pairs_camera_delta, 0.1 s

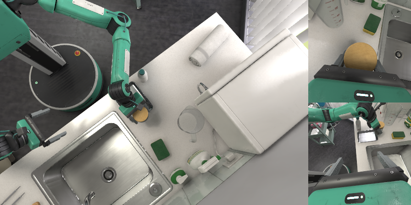R -401 81 892, 61 -35 71, 63 76 -16, 110. L -60 64 1070, 41 55 73, -73 67 -10, 72. Camera 1162, 0 -14 -99

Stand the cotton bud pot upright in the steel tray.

R: position x=+0 y=+0 z=+0 rotation rx=+0.0 ry=+0.1 rz=+0.0 | L: position x=-18 y=-32 z=+8 rotation rx=+0.1 ry=-0.5 rz=-0.8 grip=-5
